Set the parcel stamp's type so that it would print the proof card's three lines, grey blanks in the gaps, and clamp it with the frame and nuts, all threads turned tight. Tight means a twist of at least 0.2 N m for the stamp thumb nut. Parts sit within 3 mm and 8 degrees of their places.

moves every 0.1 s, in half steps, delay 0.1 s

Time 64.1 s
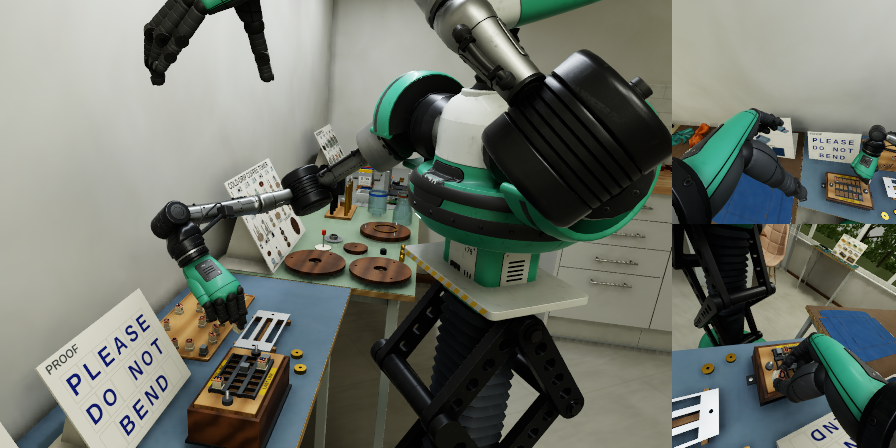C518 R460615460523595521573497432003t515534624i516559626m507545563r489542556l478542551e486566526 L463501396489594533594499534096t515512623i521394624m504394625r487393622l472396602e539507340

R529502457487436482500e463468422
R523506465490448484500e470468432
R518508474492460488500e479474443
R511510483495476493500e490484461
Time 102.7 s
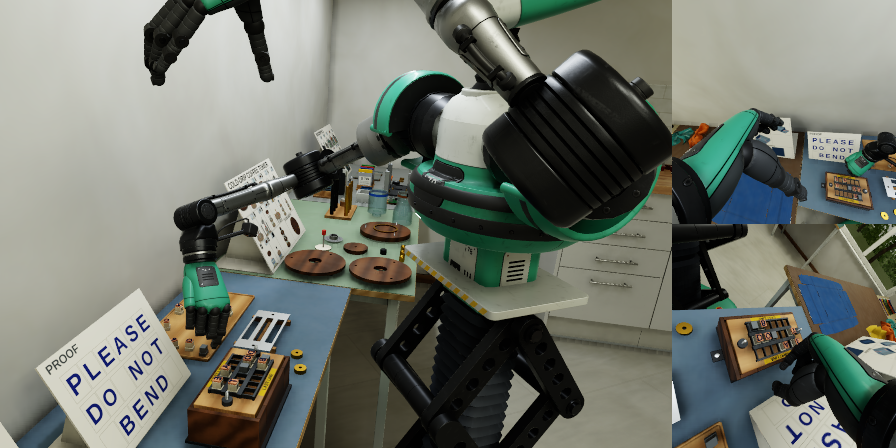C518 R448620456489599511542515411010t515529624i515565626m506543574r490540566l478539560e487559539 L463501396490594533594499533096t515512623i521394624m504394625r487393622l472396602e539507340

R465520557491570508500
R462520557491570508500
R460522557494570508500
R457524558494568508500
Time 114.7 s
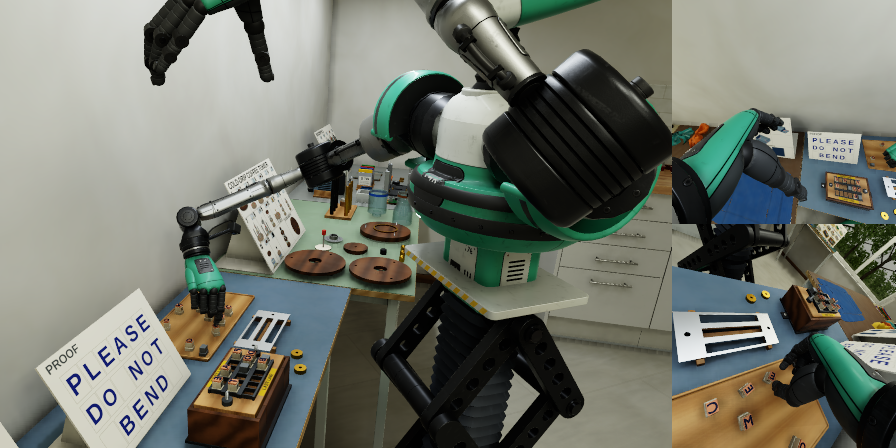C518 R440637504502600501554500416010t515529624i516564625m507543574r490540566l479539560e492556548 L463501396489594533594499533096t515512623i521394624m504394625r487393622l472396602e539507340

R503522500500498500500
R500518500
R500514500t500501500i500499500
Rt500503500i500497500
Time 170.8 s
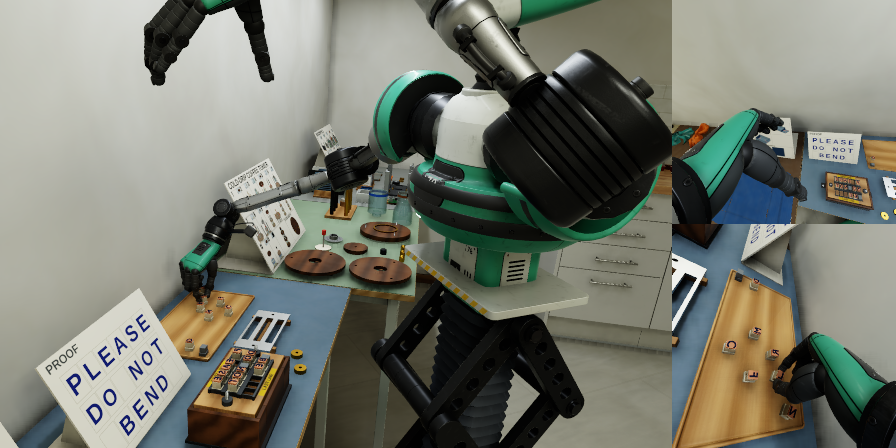C518 R424643540503600501445503417004t515532625i516559626m507543574r490540566l479539560e509559559 L463501396489594533594499533096t515512623i521394624m504394625r487393622l472396602e539507340

Rt501511496i502490496l501500497
R500498500t501511497i502490497m500500497r500500497
R500486500m500500497r500500497l501501497
R501470498500502500500m500500497r500500497
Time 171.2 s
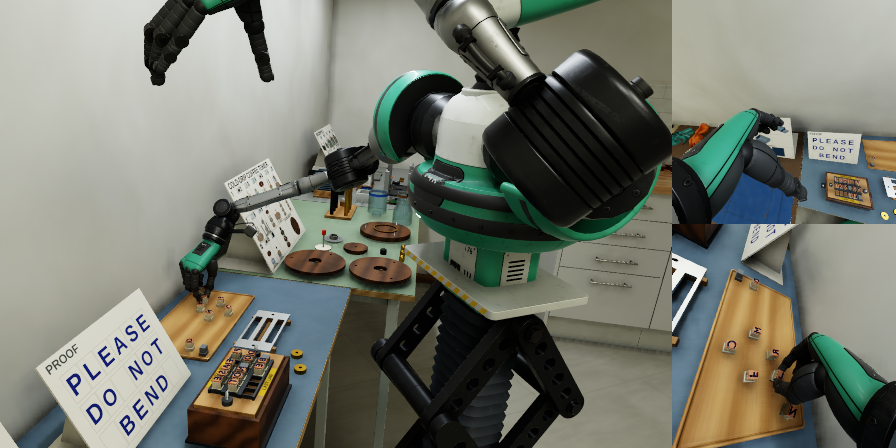C518 R424642540503600501445503417003t515533624i517558625m507543570r490540562l479539556e509559560 L463501396490594533594499533096t515512623i521394624m504394625r487393622l472396602e539507340

R507448488498508499500i501489496m500500497r500500497l500500498
R512436472496516499500m500500497r500501497l500500498
R525444440492526497500
R534460412491534493500m500500497r500501498l500501498
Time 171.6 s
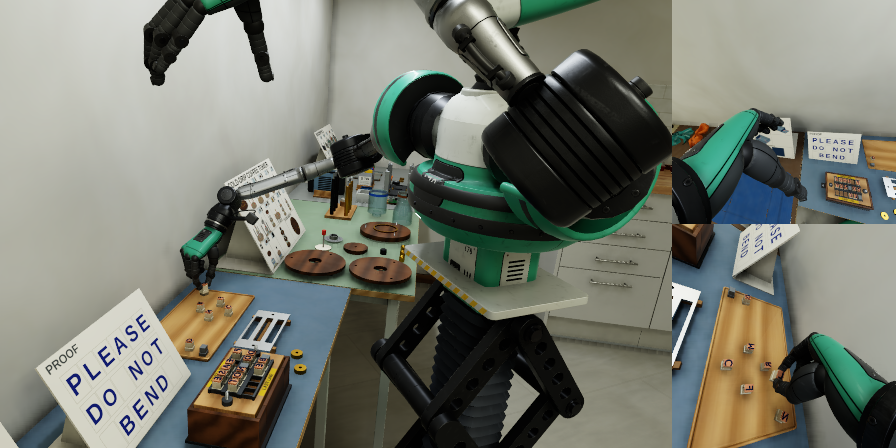C518 R426632536503600500437502422003t515533624i516558625m507543567r490541559l479540554e512552565 L463501396490594533594499533096t515512623i521394624m504394625r487393622l472396602e539507340

R537470402491536493500e498428524
R536474403491534493500
R538474407491534493500m500501498r499501499l500501499
R537476409489534491500e506502502
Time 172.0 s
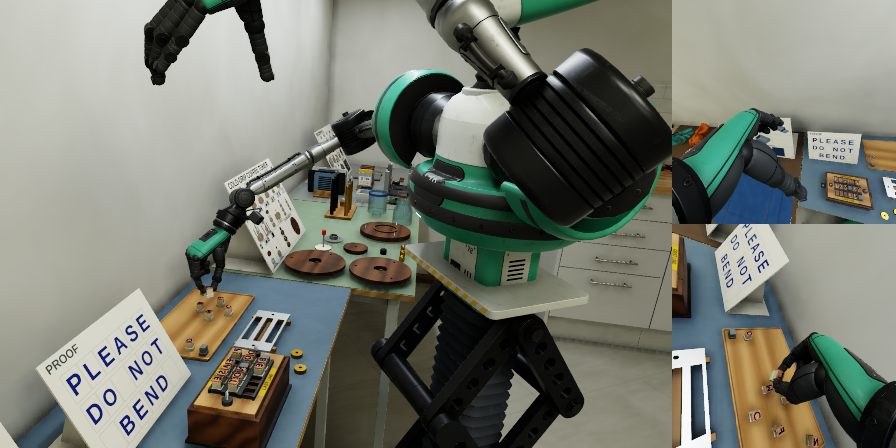C518 R434625515507599493420502440003t515533624i516558625m507544564r490541557l479541552e513538571 L463501396490594533594499533096t515512623i521394624m504394625r487393622l472396602e539507340

R537476409490534490500e515538497
R539476406493536489500r500501499
R540474402493538489500
R540474399493538489500
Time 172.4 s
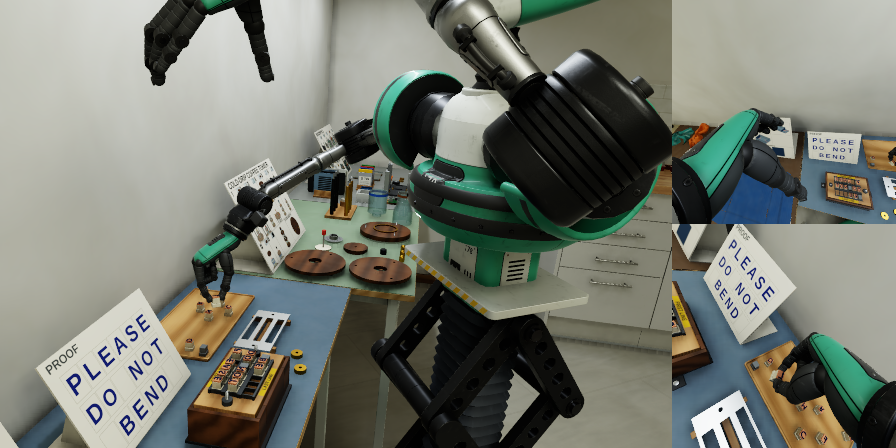C518 R443620494511598485407505463004t515533624i516558625m507545563r490542556l478542551e515543570 L463501396490594533594499533096t515512623i521394624m504394625r487393622l472396602e539507340

R539478396493538487500
R539482396493538487500
R541490397496538486500
R538496400496534486500
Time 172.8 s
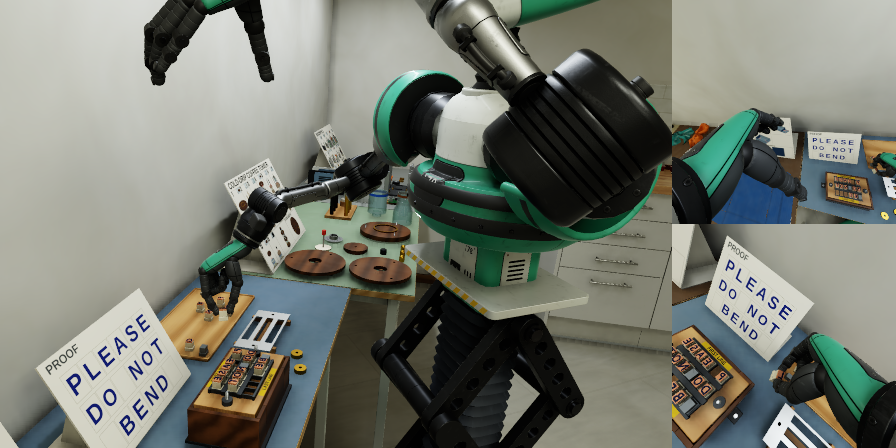C518 R451615472514596476401512491004t515533624i516558625m507545563r490543556l478542551e517565559 L463501396490594533594499533096t515512623i521394624m504394625r487393622l472396602e539507340

R535500411496530486500
R530506427497524488500
R522510446499518492500
R512514472499510494500
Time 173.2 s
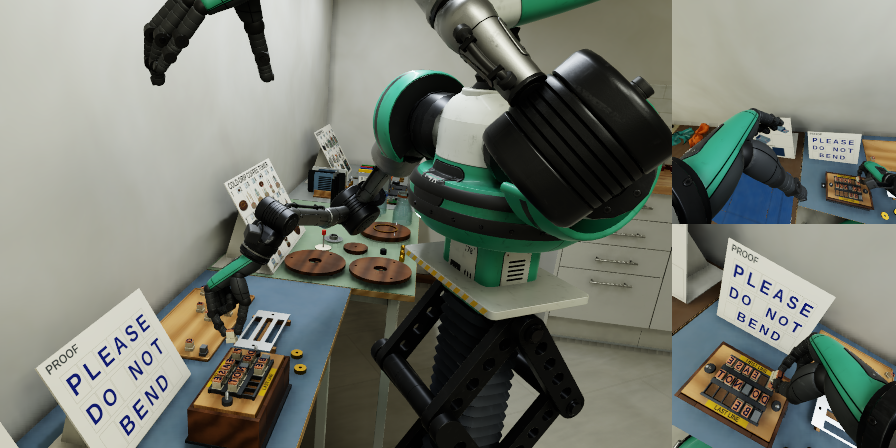C518 R458616453517594471403521511004t515533624i516558625m507545563r490543556l478542551e515580540 L463501396489594533594499533096t515512623i521394624m504394625r487393622l472396602e539507340

R506514489500504497500
R502510497t502511496i501491497r500501500
R501504498500500500500
hold
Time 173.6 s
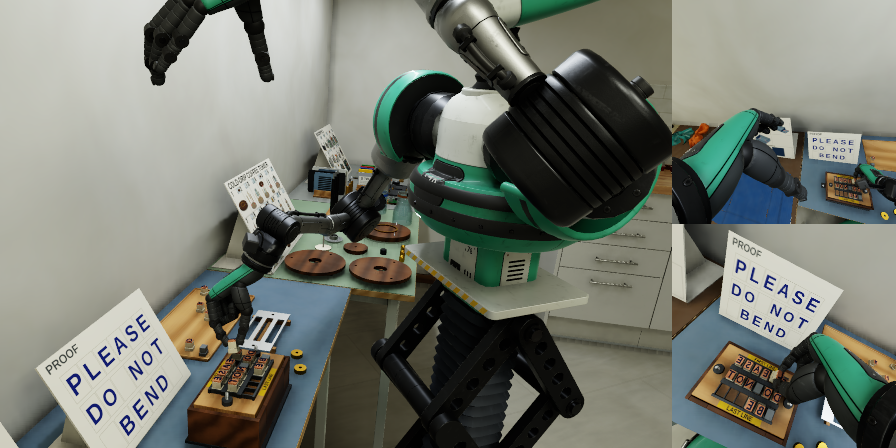C518 R459618450517594470404522514004t515533624i516558625m507545563r490543556l478542551e515583536 L463501396489594533594499533096t515512623i521394624m504394625r487393622l472396602e539507340

hold
hold
hold
hold
R502510501500504500500
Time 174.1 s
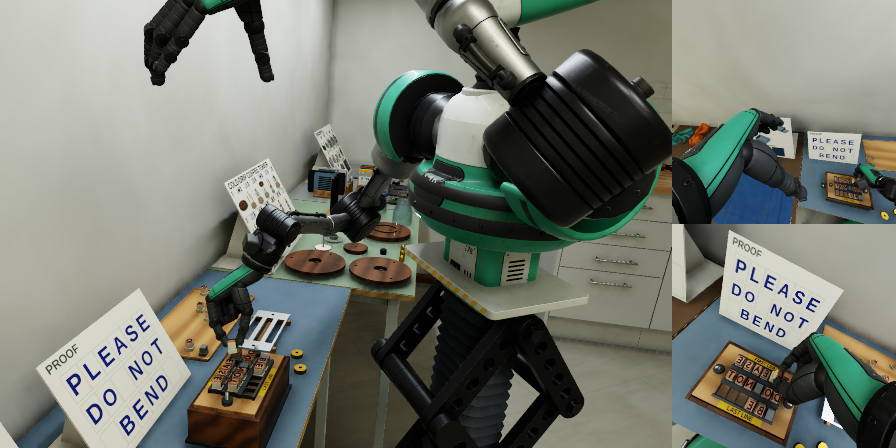C518 R459618450517594470404522514003t516533624i516558625m507545563r490543556l478542551e515583536 L463501396489594533594499533096t515512623i521394624m504394625r487393622l472396602e539507339

R502518501500506500500
R502520501
R500518500500502500500
R500514500
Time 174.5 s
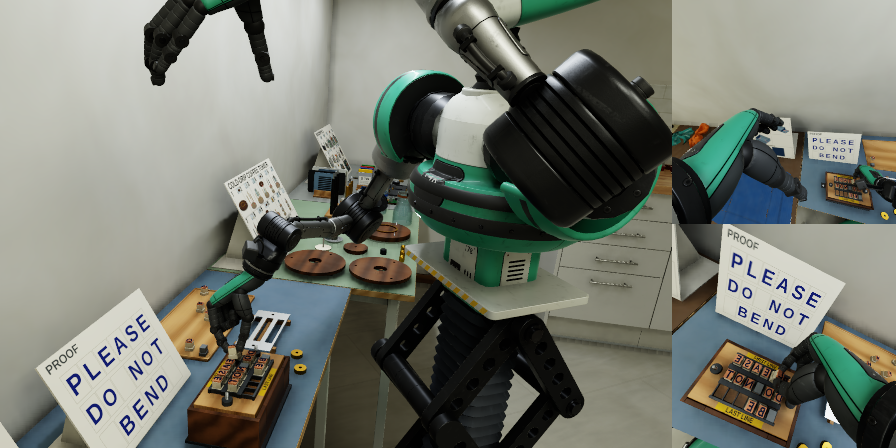C518 R460622451516594470404522517003t516533624i516558625m507545563r490543556l478542551e516583535 L463501396489594533594499533096t515512623i521394624m504394625r487393622l472396602e539507340

R499510502
R498506506
R497502508502500501500
R500500500513500506500
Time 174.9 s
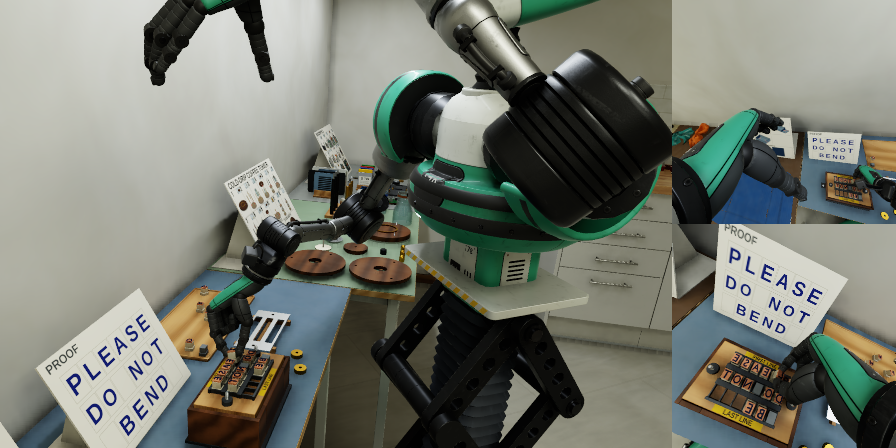C518 R459624451516594470404522517003t516533624i516558625m507545563r490543556l478542551e517584536 L463501396489594533594499533096t515512623i521394624m504394625r487393622l472396602e539507340

R502502491527500508500
R503502487528498507500
R504504488523498506500
R503506492518500504500
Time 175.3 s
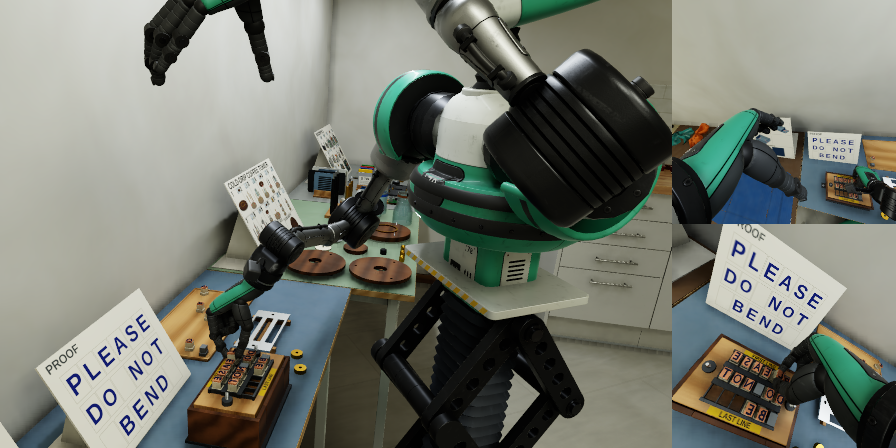C518 R459624450512598486403514520003t516533624i516558625m507545563r490543556l478542551e514585530 L463501396489594533594499533096t515512623i521394624m504394625r487393622l472396602e539507340

R501504496513500500500
hold
hold
hold
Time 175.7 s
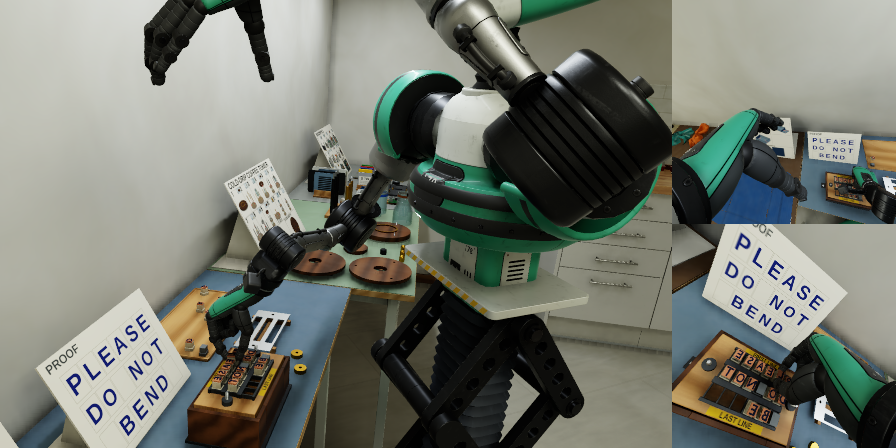C518 R459625450511599493403512520003t516533623i516558625m507545563r490543556l478542551e512585526 L463501396489594533594499533096t515512623i521394624m504394625r487393622l472396602e539507340

Rt500505499i501495499
Rt500499500i500499500
Ri500501500
R500502500t500499500i499502500
Rt500498500
